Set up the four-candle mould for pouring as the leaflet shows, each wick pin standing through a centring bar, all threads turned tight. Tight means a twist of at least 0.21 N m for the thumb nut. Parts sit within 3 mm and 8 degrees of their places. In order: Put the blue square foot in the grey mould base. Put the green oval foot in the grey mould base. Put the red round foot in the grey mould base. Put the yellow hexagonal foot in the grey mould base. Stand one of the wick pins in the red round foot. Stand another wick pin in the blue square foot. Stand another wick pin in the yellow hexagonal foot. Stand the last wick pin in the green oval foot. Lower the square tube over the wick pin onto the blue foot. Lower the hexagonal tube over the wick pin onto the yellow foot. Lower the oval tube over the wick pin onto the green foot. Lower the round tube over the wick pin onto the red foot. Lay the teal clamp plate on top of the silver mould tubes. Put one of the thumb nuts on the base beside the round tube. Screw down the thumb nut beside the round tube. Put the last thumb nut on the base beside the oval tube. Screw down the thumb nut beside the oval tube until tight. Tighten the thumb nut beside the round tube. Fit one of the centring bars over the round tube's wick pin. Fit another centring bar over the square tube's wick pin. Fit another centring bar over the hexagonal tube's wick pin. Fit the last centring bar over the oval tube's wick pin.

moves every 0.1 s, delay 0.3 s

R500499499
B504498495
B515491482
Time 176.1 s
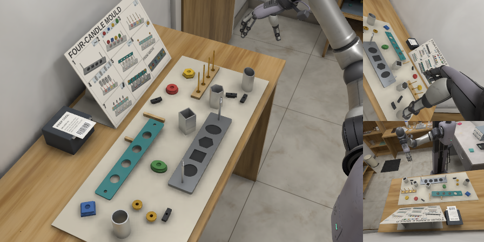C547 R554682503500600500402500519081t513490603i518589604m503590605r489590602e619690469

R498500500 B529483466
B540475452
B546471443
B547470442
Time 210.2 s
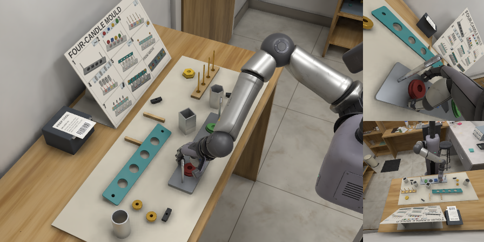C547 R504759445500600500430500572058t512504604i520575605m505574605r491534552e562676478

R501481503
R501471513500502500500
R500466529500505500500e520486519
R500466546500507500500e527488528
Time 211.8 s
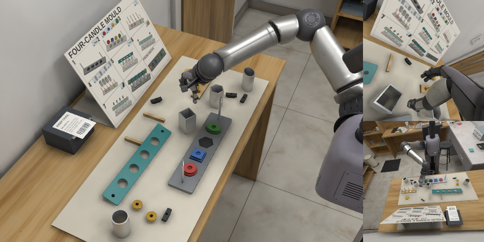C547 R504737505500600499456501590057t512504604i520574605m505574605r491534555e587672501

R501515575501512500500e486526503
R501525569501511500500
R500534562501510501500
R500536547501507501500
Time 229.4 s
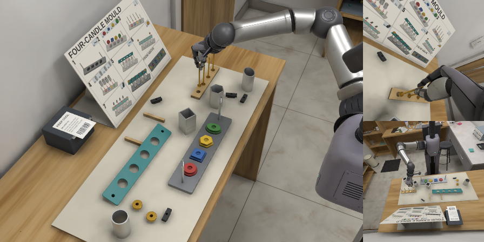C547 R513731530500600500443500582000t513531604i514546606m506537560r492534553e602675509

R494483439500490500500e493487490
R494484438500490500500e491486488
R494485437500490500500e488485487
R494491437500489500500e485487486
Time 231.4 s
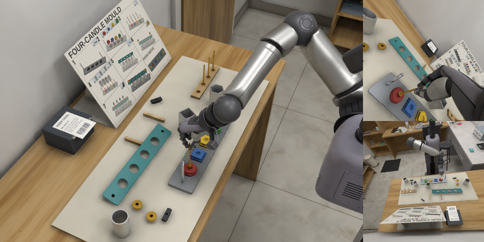C547 R503735445500600500410500544000t513531604i514546606m506537560r492534553e575664485

hold
hold
R500500500
hold
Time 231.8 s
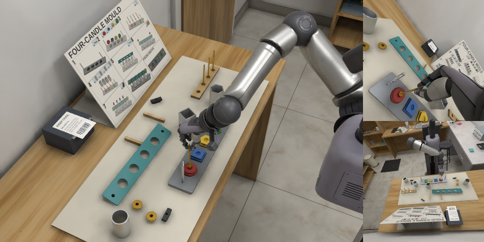C547 R503735445500600500410500544000t513531604i514546606m506537560r492534553e575664485

hold
R500501499
R500503499
R500504499
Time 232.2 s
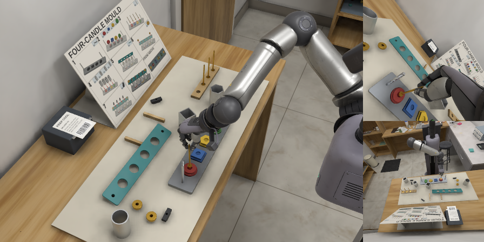C547 R503736445500600500410500544000t513531604i514546606m506537560r492534553e575664485

R500504499
R500504499
R500503499e498504503
R501503499
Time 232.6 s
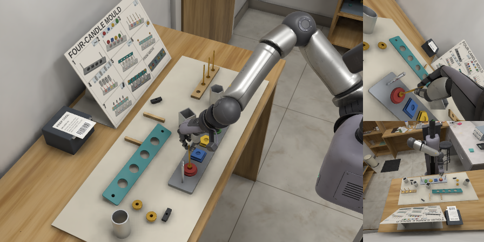C547 R503737445500600500410500544000t513531604i514546606m506537560r492534553e574664484

R501502500
hold
R500500499
R500500499
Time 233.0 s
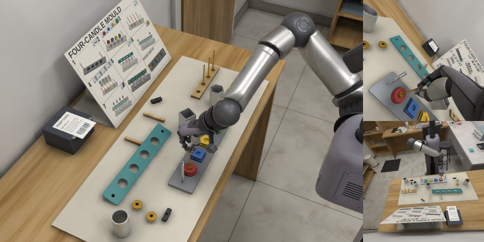C547 R503738445500600500410500544000t513531604i514546606m506537560r492534553e573665485

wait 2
Rt500502499
Rt500501500i500499500
Rt500499500i500501500
Rt500498500i500502500
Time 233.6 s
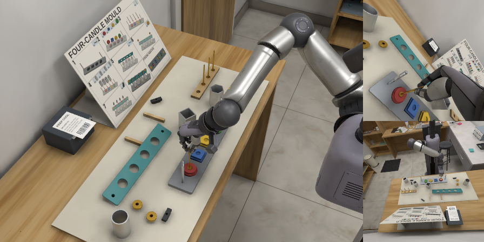C547 R503738445500600500410500544000t513531604i514546606m506537560r492534553e573665485

Rt500496500i500504500
Rt500495500i499505500
Ri499506500m500500501r500500501
Rt500498500r500500502
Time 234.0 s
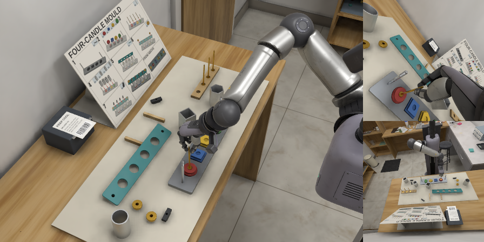C547 R503738445500600500410500544000t513530604i514547606m506537560r492534553e573665485

Rm500500502
Ri500500499
R500497499
R500487500
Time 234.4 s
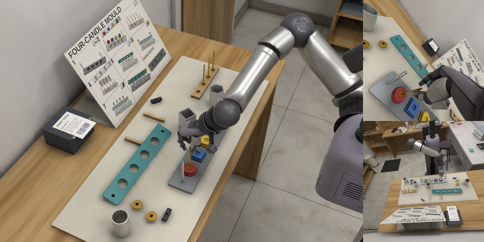C547 R503738445500600500410500544007t513526604i513553606m506537562r492534555e573665485

R501476503
R503471514
R505473528
R507480547e532502531
R509488562e537509538
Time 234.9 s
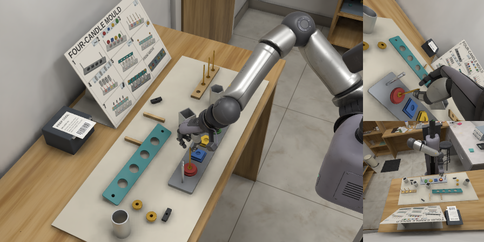C547 R503734446500600500410500544007t513525604i513552605m506537562r492534555e576663486

R511493572e541515540
R512495576500500500500e543516537
R512496576e542518533
R512497576e540520528
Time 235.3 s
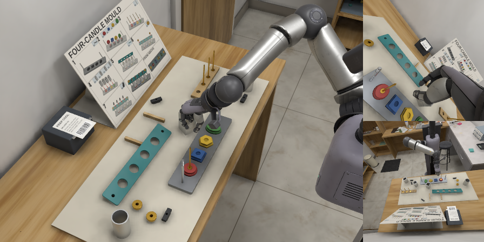C547 R505727459500600500410500544007t513525604i513552605m506537562r492534555e584664494

R511499576e536521524
R512501576e532522520
R511504576e528522517
R512506576
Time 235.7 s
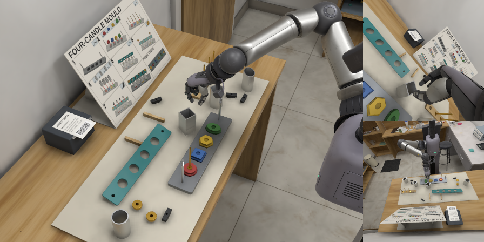C547 R509726485500600500410500544007t513525604i513552605m506537562r492534555e599670506

R512507576
R511506575
R510506568
R509507559
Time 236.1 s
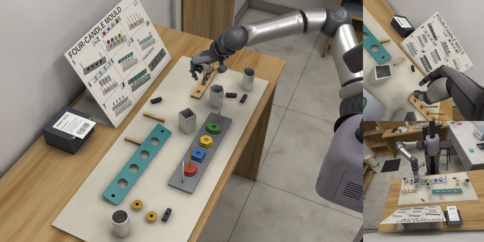C547 R514728515500600500410500544007t513525604i513552605m506537562r492534555e611679513

R507511541
R504514525
R502512510
Re500506502
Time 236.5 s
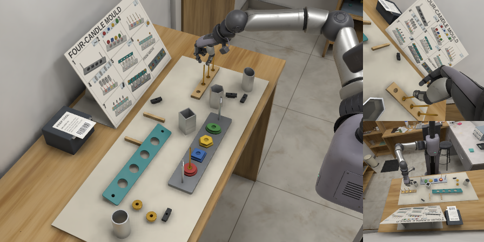C547 R517730536500600500410500544007t513525604i513552605m506537562r492534555e612682514

hold
R500499499
hold
R500500499
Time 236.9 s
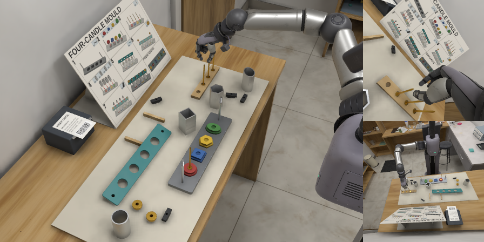C547 R518734543500600500410500544007t513525604i513552605m506537562r492534555e612685515

R499508498
R499516498
R499522498
R500521498
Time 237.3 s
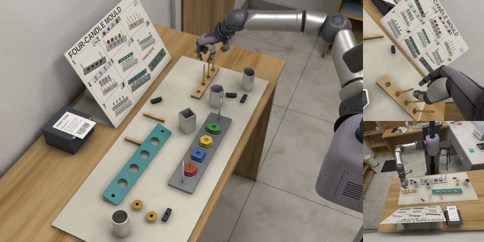C547 R518734543500600500410500544007t513525604i513552605m506537562r492534555e612685515

R500514498
hold
hold
hold
